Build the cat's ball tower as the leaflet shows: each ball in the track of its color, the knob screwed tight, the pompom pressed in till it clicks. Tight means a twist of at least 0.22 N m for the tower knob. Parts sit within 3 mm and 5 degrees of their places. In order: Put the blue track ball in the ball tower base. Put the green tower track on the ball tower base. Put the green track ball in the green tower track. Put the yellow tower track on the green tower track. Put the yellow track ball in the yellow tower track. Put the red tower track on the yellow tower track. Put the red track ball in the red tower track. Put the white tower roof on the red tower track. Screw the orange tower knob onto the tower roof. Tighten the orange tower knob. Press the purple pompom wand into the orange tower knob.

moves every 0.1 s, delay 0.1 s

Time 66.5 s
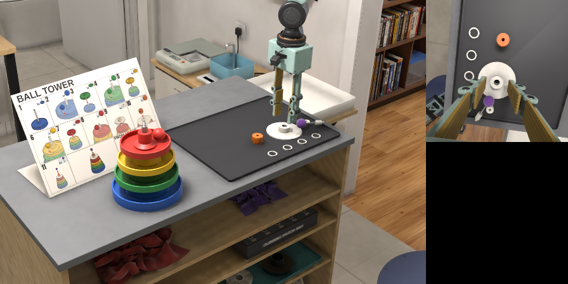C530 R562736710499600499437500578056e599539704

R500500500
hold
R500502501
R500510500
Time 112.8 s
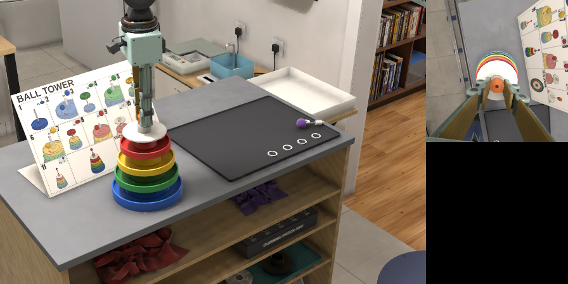C530 R457693621500600500470500595032e569583648

R500500500500542500500
R500500500500543500500
R500500500500542500500
R500500500500542500500
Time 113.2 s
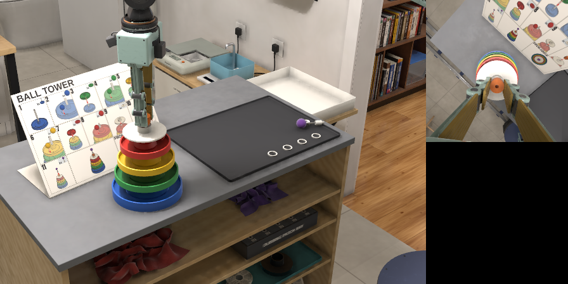C530 R457693621500600500531500595032e570582648

R500500500500542500500
R500500500500543500500
R500500500500543500500
R500500500500542500500
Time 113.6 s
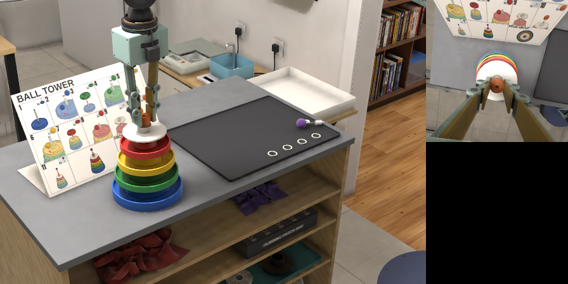C530 R457693621500600500581500559032e570582648

R500500500500542500500
R500500500500542500500
R500500500500542500500
R500500500500543500500
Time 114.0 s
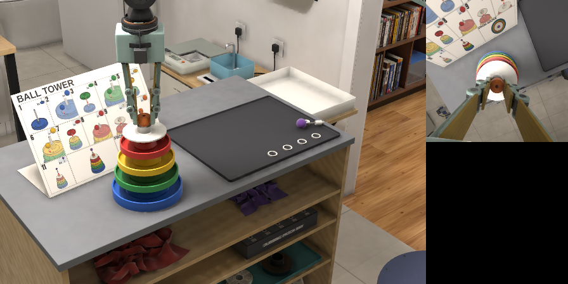C530 R457693621500600500600500502032e570582648

R500500500500543500500
R500500500500543500500
R500500500500542500500
R500500500500542500500
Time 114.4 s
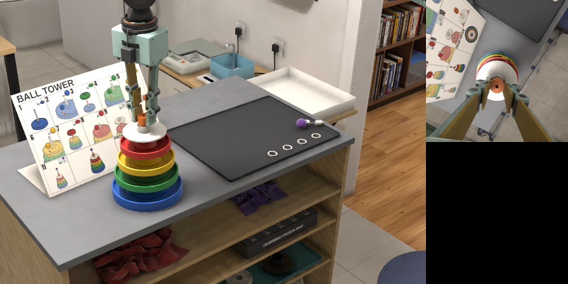C530 R457693621500600500582500443032e569583648

R500500500500539500500
R500500500500525500500
R500500500500510500500
hold
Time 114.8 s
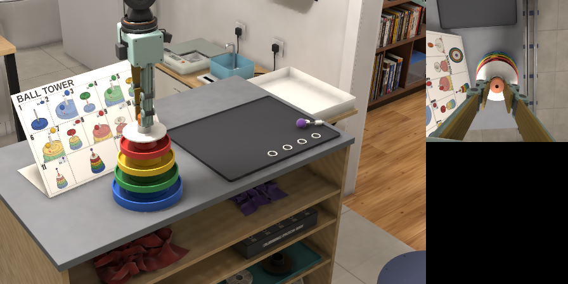C530 R457693621500600500543500410032e569583648

hold
R500500500500500500511
hold
hold
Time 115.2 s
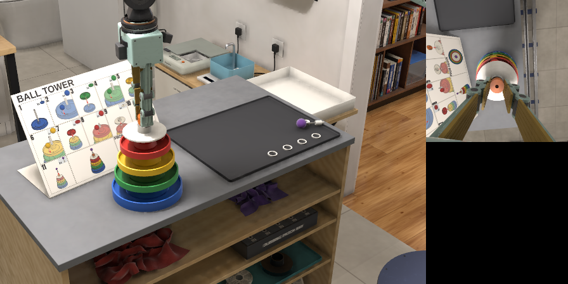C530 R457693621500600500541500409032e569583648

hold
R500500500500497500500
R500500500500483500500
R500500500500468500500
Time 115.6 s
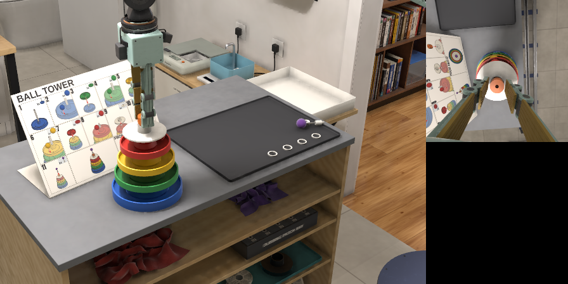C530 R457693621500600500544500410043e569583648

R500500500500459500500
R500500500500458500500
R500500500500458500500
R500500500500458500500
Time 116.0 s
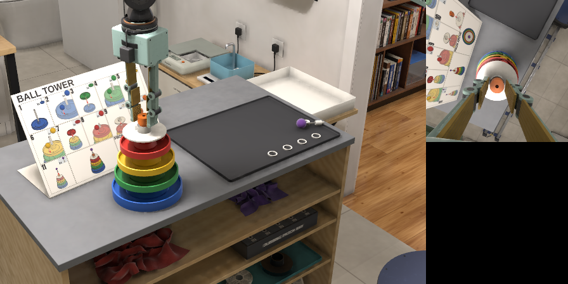C530 R457693621500600500586500449043e569583648

R500500500500458500500
R500500500500458500500
R500500500500459500500
R500500500500459500500
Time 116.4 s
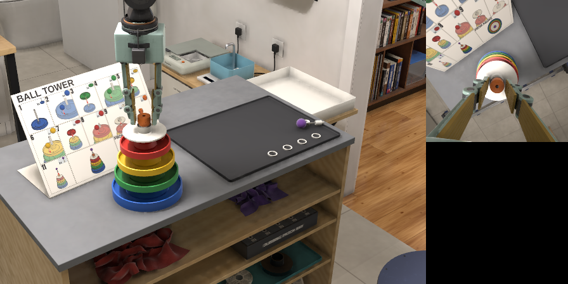C530 R457693621500600500600500508043e570582648

R500500500500458500500
R500500500500458500500
R500500500500459500500
R500500500500459500500
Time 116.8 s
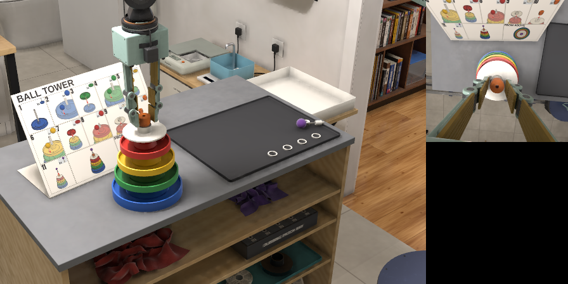C530 R457693621500600500577501564043e570582648

R500500500500458500500
R500500500500458500500
R500500500501459500500
R500500500501462500500
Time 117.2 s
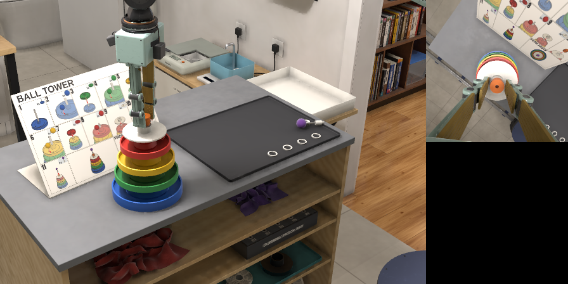C530 R457693621500600500527501596043e570582648

R501500499500475500500
R500500500
hold
R500500500500501500460
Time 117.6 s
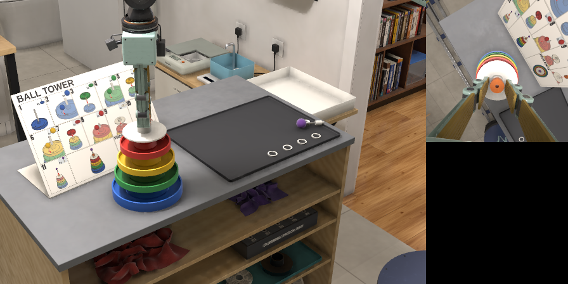C530 R457693621500600500497500600043e570582648

R500500500500501500460
R500500500500500500460
R500500500500500500467
hold
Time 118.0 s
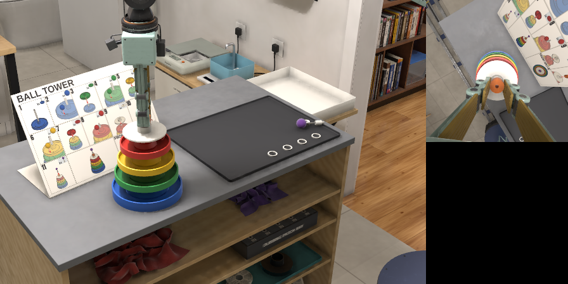C530 R457693621500600500497500600032e570582648

hold
R500500500500516500500
R500500500500533500500
R500500500500540500500
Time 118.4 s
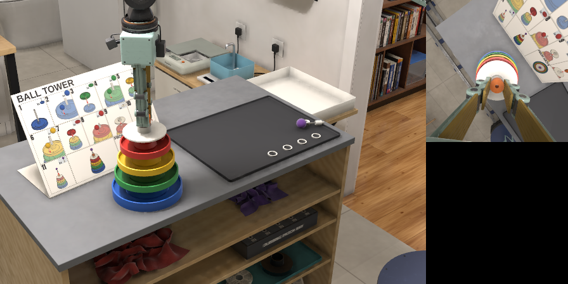C530 R457693621500600500513500599032e570582648

R500500500500540500500
R500500500500540500500
R500500500500541500500
R500500500500540500500
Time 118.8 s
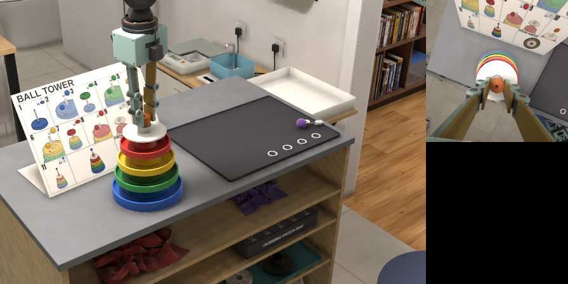C530 R457693621500600500566500575032e570582648

R500500500500540500500
R500500500500540500500
R500500500500541500500
R500500500500540500500
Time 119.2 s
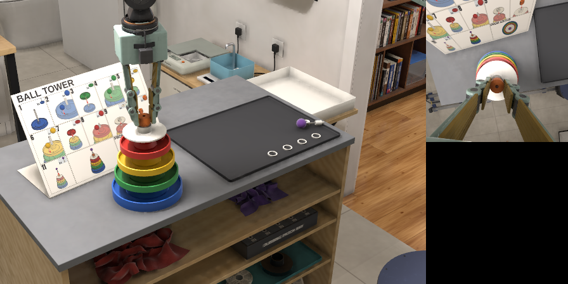C530 R457693621500600500596500526032e570582648

R500500500500540500500
R500500500500541500500
R500500500500540500500
R500500500500533500500
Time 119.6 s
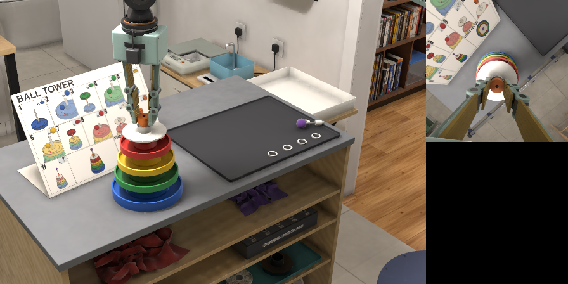C530 R457693621500600500595500469032e569583648

R500500500500525500500
R500500500500515500500
hold
hold
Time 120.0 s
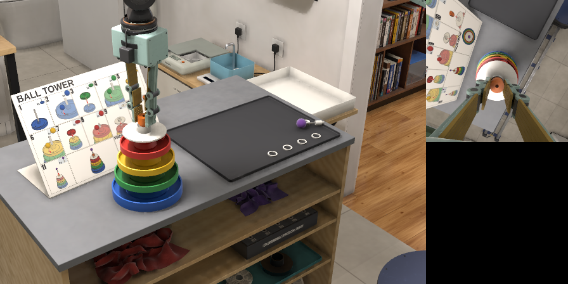C530 R457693621500600500582500443032e569583648

hold
R500500500500501500524
hold
hold
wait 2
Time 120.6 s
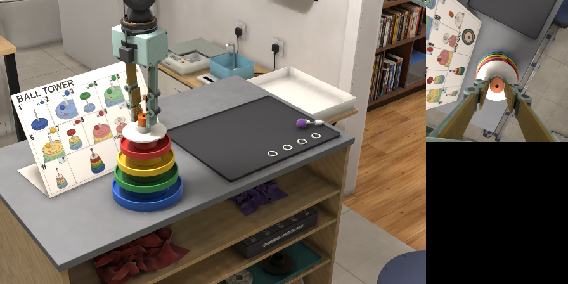C530 R457693621500600500582500442046e569583648

hold
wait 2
R501486501498494501500
R504474503496487502500
R515473512495483503500
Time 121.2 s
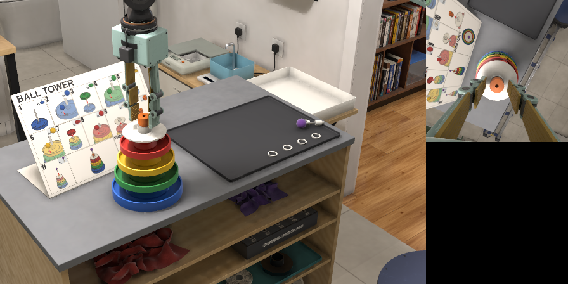C530 R457692621500600500583500444056e570582648

R524487520495482502500
R530500525495481501500
R532506527494481501500
R533511527494481501500
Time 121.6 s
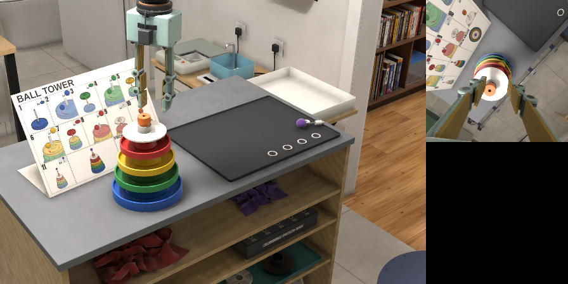C530 R465685628497600493595501468056e579565656

R533511528494481500500
R533511527495481499500
R532511527495481498500
R532511526495481498500
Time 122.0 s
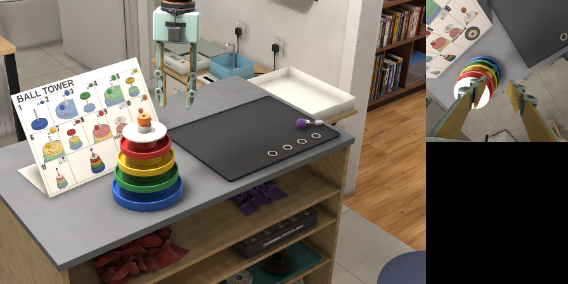C530 R479690639497599484600502495056e586553666

R532511527494481497500
R533511527495481497500
R533512527495481497500
R533511526495481496500
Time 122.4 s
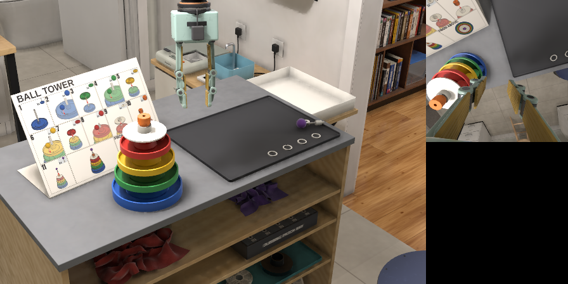C530 R493694651504597476597502523056e589548676

R532512527495480496500
R532512528495480495500
R533512527496481495500
R533512527496481495500
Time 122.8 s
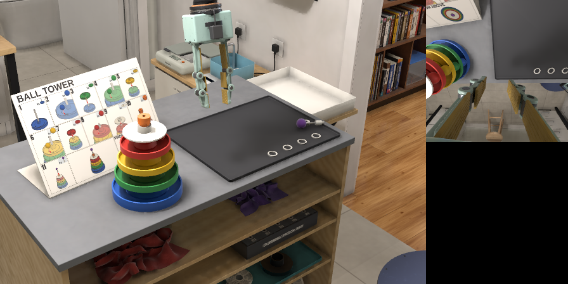C530 R506699662514595472587502549056e589548684

R533512527497480494500
R532511527497480494500
R532512527497480494500
R533512528497480494500
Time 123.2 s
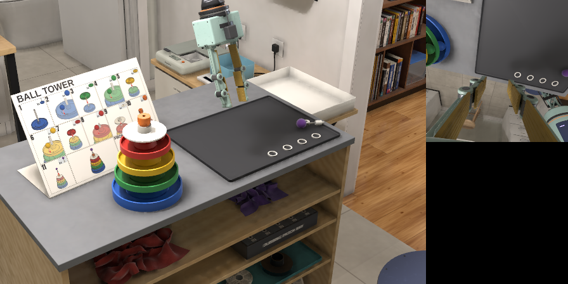C530 R520704673526592472571502571056e588550691

R533512528498480494500
R533513527499480493500
R533512527499480493500
R532512527500480493500
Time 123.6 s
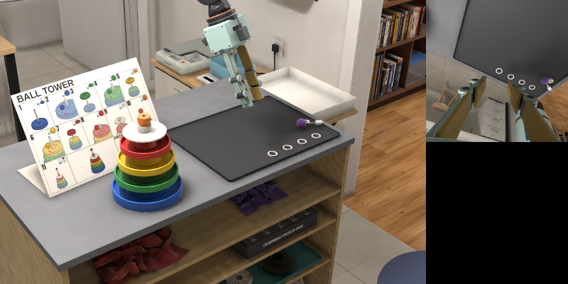C530 R534709684539589476548502588056e586552695

R532511527500480493500
R532512527500480493500
R533513528501480493500
R532512528502480493500
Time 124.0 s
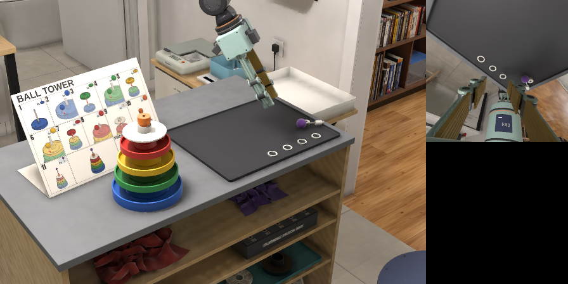C530 R547714695551585486522502597056e584555697

R532511528502480493500
R531512528502479494500
R531514527503480494500
R528521524503482495500
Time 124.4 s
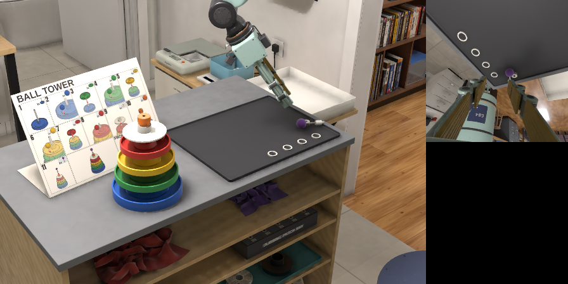C530 R561719707559581501495502600056e582557697

R522529520503486496500
R513534513503492497500
R505532506
R500520502
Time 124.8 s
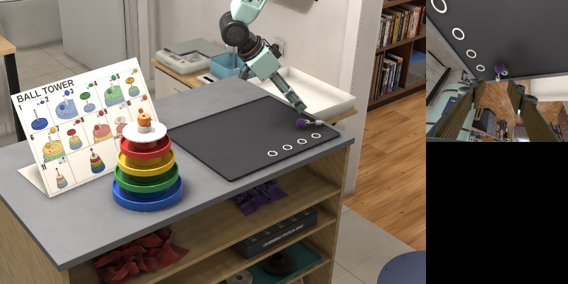C530 R571729715562577514477501597056e578563697

hold
hold
hold
R503508500
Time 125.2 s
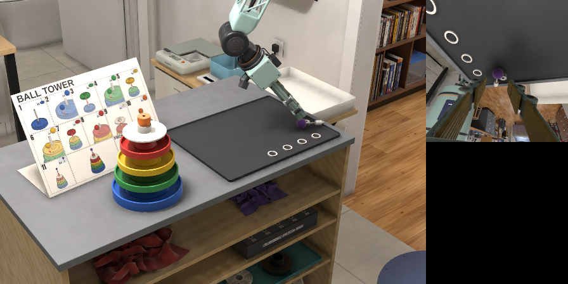C530 R571734716563576516476500597056e575567696

R506515501
R508520502
R507519502
R507518502
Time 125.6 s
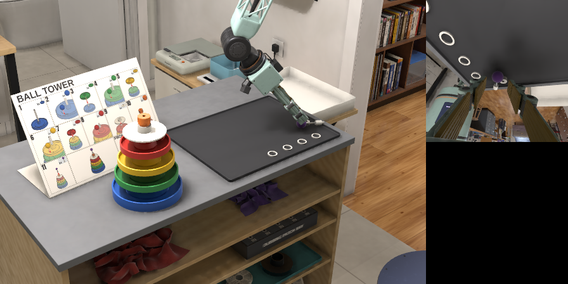C530 R573740716563576516476500597056e573570697

R506516502
R505510501
hold
hold
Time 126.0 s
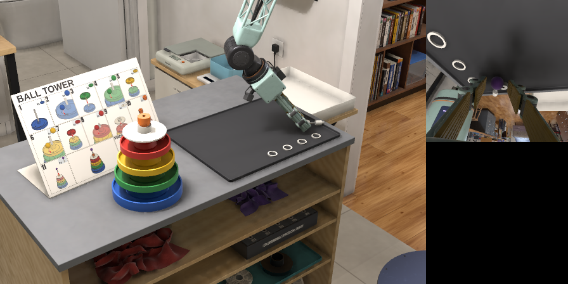C530 R575746717563576516476500597056e571574698

R499499500500499500460
R499500500500499500460
R499500500500500500460
R500500500500500500460
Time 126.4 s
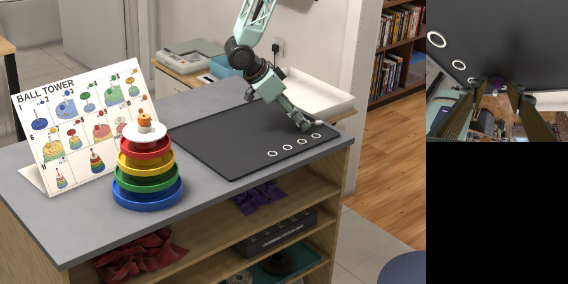C530 R575746717562576516475500597045e571574698

R500500500500500500467
hold
hold
hold
R500485500500500501500
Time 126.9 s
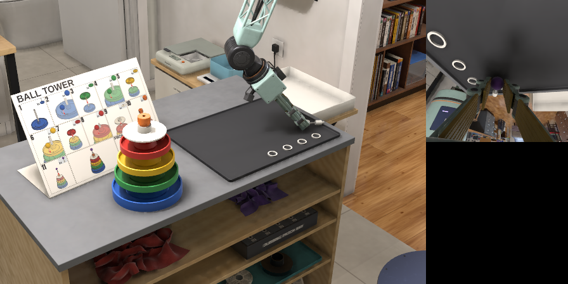C530 R575746717562576516475500597031e571574698

R500469500499499503500
R499457499498497507500
R499455499497495510500
R494454496496494512500
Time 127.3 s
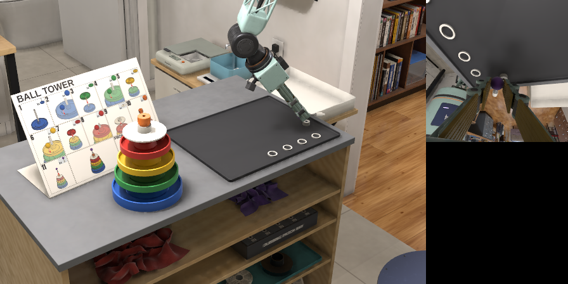C530 R575735717558580517473500596031e578562697

R488452491495494513500
R480453484494493514500
R472458478494493514500
R465466473493493514500
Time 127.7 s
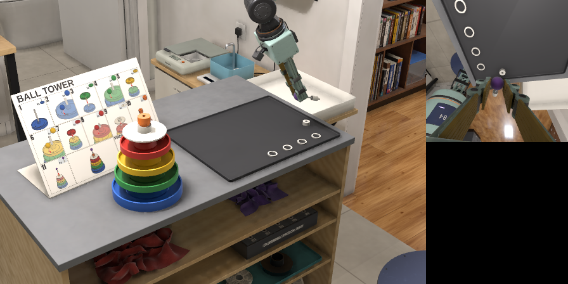C530 R570716713539591516464499593031e598539693

R459473470492493515500
R457477467491492515500
R457479467491493516500
R456480467490493516500
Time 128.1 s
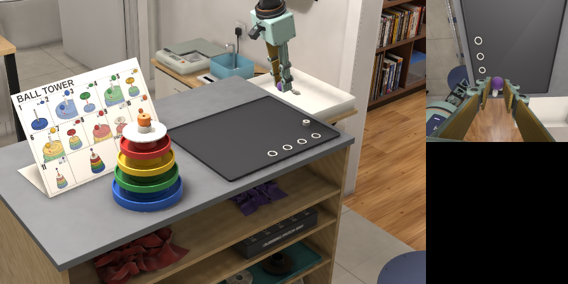C530 R555703701519598510454499589031e611527688

R457480466489492516500
R457479466489492516500
R456479467488493516500
R456479467488493515500
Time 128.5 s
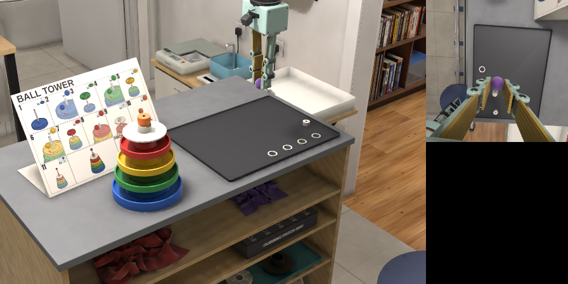C530 R537695686498600499444499583031e618522685

R456480467487492515500
R457479466487492515500
R456479466486492515500
R456479466486492514500
